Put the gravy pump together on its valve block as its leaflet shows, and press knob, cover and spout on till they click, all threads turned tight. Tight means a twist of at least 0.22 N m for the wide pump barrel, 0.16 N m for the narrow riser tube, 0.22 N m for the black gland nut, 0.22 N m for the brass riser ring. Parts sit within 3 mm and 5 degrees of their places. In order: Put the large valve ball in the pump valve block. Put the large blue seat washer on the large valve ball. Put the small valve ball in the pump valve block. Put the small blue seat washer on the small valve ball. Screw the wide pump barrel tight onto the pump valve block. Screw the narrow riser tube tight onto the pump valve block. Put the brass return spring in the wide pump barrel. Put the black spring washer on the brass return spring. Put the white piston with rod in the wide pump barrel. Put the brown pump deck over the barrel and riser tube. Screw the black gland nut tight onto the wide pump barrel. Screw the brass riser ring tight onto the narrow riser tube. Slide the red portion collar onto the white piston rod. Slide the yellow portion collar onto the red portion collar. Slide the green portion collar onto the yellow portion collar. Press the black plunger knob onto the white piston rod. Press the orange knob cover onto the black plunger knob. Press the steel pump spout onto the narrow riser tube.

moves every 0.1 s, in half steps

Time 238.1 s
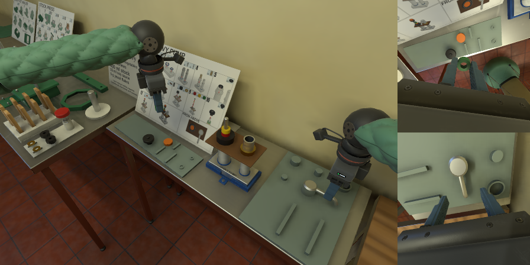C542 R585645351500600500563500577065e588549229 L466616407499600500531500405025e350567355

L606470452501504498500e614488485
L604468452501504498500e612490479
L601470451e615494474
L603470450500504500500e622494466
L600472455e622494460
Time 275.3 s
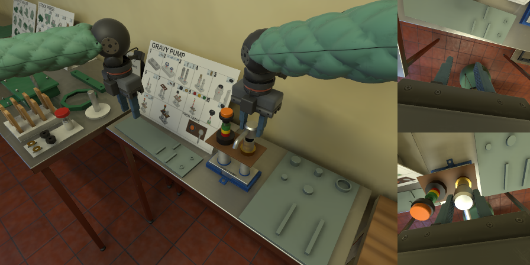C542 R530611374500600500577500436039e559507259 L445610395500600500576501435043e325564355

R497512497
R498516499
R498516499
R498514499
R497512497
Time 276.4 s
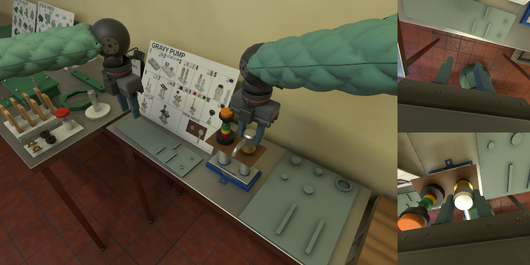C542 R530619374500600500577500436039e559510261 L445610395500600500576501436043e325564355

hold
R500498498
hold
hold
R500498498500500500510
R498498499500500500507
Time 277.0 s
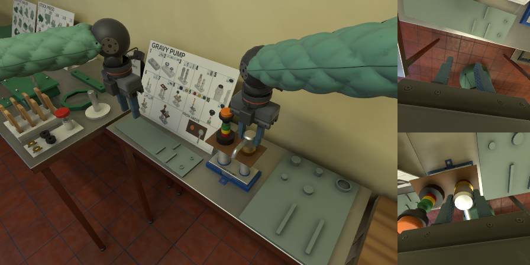C542 R530620374500600500577500436044e560510261 L445610395500600500576501436043e325564355

hold
hold
R497488497
R497474497
R497464497
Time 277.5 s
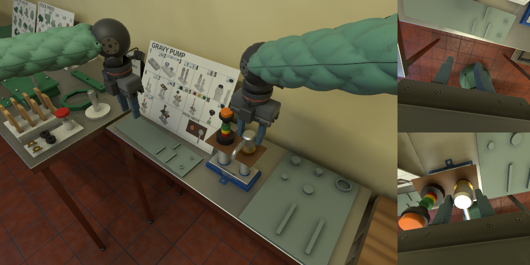C542 R530617374500600500577500436046e559510261 L445610395500600500576501435043e325564355

R498462499
R500472498
R500486498
R498494499
hold
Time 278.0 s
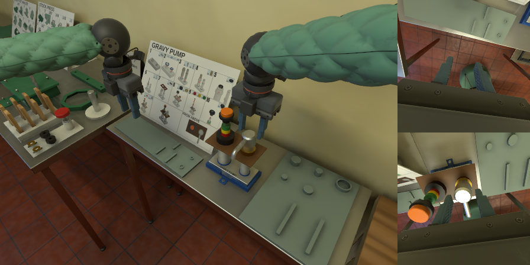C542 R530613374500600500577500436046e559508259 L445610396500600500576501436043e325564355

hold
R497496497500500500463
hold
hold
hold
hold
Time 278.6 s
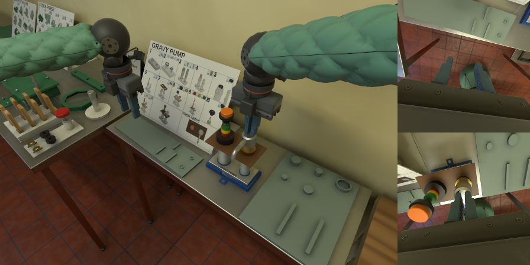C542 R530613374500600500577500436007e559508259 L445610395500600500576501436043e325564355

hold
R498500499
R498510499
R498514499
R497516497
R495520497
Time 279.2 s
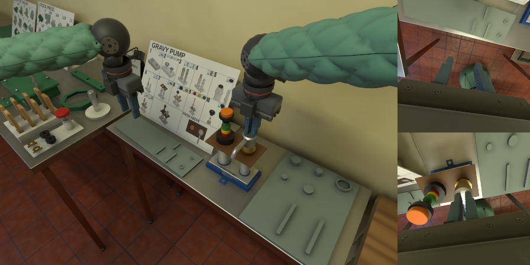C542 R530614374500600501577500436008e559508260 L445610395500600500576501435043e325564355

hold
R495520495
hold
R495512495
R495496495
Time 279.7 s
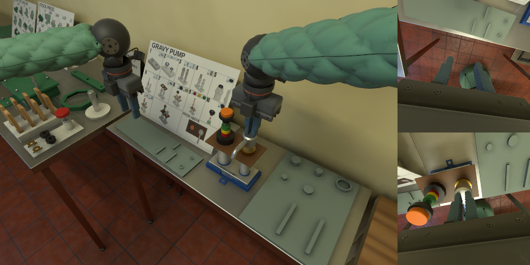C542 R530614374500600500577500436008e559509260 L445611395500600500576501436043e326564355

R495488495
hold
hold
hold
hold
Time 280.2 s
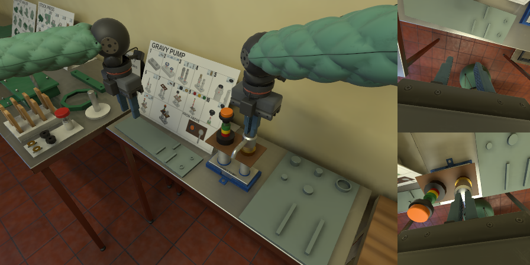C542 R530613374500600500577500436007e559508259 L445610395500600500576501436043e325564355

R498496500500500500539
hold
hold
R497496497
hold
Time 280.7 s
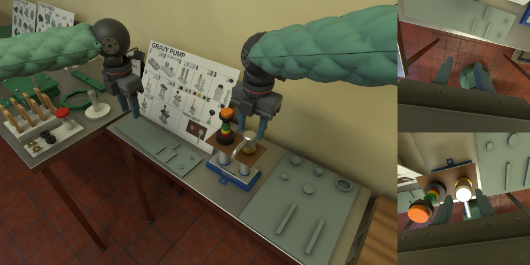C542 R530613374500600500577500436046e559508259 L445610395500600500576501435043e325564355

hold
R498504499
R498518499
R500526498
R500530498
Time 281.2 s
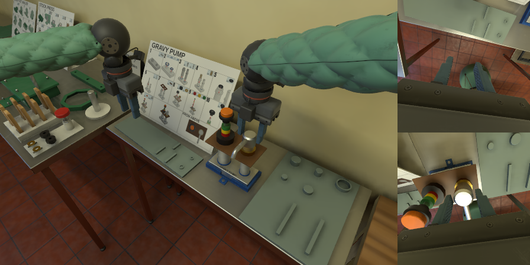C542 R530618374500600500577500436046e560510261 L445610395500600500576501436043e325564355

R497522497
hold
R498496499
hold
hold
R498496499500500500488
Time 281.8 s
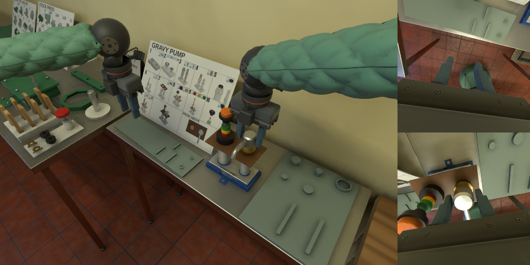C542 R530620374500600500577500436046e560511262 L445610395500600500576501436043e325564355

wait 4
R499492496500500500493
R499492496500500500504
hold
hold
hold
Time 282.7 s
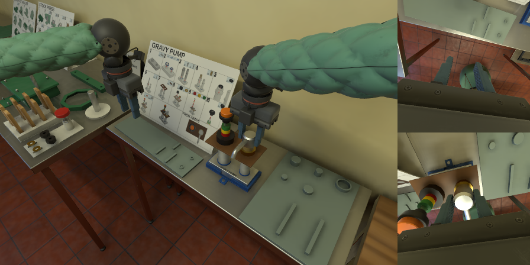C542 R530620374500600500577500436039e560511261 L445610395500600500576501436043e325564355

hold
R497492497500500500510
R497492497500500500509
R498494499
hold
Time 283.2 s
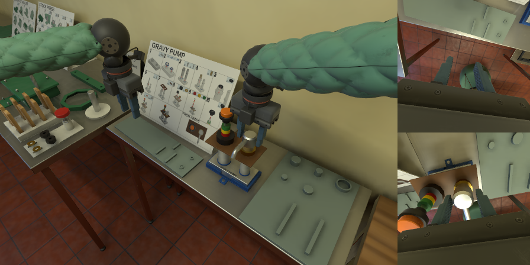C542 R530619374499600500577500436048e560510261 L445610395500600500576501435043e325564355

hold
hold
hold
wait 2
R500476498500500498522
R499450496
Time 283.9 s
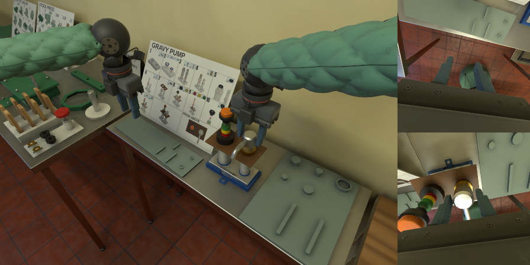C542 R530618374500600500577500436048e560510261 L445610395500600500576501435043e325564355

R499418486
R506402472
R515404445
R523428416500500500500
R529466398
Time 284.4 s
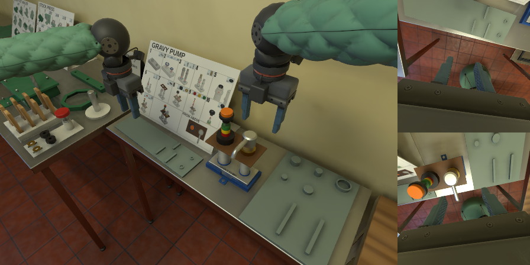C542 R532597365500600500577500436070e564503243 L445610395500600500576500435043e325564355

R533498389
R534520385
R531528390
R530530388
R530530388
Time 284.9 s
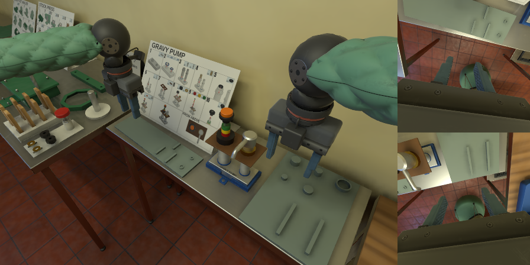C542 R542601333500600501577500436070e578514213 L445610395500600500576501436043e325564355

R527528401
R522526414e529562433
R519526427e523558443
R515526443e517550459
R511522460
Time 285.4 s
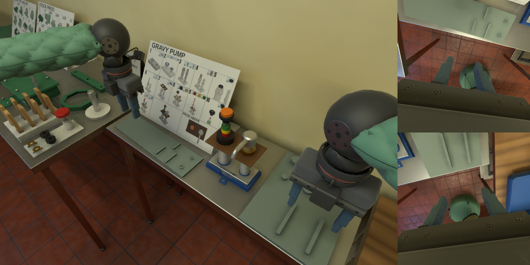C542 R549609311500600501577501436070e586534191 L445610395500600500576501436043e325564355

R504510481
hold
R499498494500502500500
hold
R499496496
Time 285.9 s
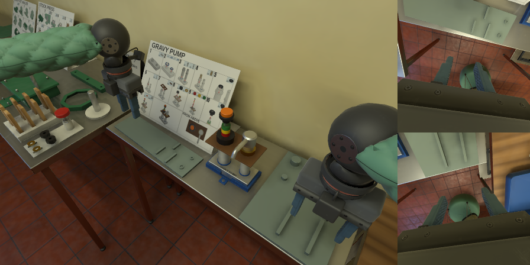C542 R549611309500600500576500436070e587536189 L445610396500600500576500436043e325564355

hold
hold
hold
hold
hold
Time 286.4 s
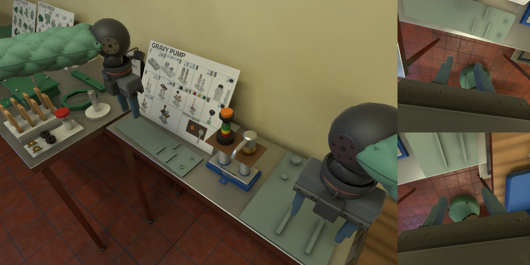C542 R549610309500600500576500436070e587536189 L445610395500600500576501435043e325564355

hold
hold
hold
hold
hold
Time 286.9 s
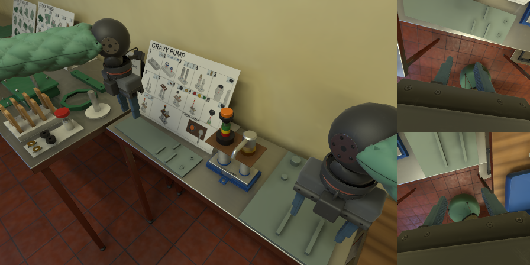C542 R549610309500600500576500436070e587536189 L445610395500600500576501436043e325564355

done
